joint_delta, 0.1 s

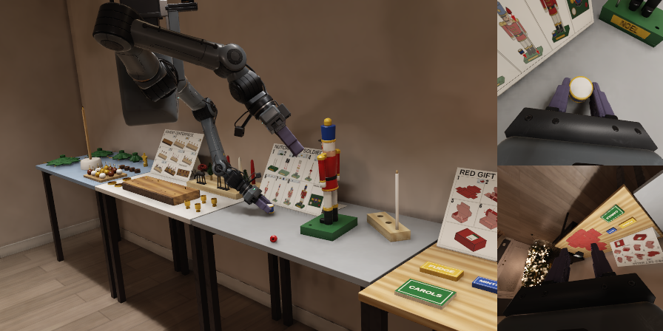R joints 29 121 -43 125 -41 -14 115, 399 -595 1269, 54 -31 -78, 17 95 -26, 41. L joints 42 50 -120 76 34 -11 -102, 439 310 812, 70 -31 -64, -40 -92 0, 39. Torso joints 610. Base. Camera 156 -1805 1532, 9 97 -23, 99 -11 -7

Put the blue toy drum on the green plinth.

L537538503572468471485490 B500500500
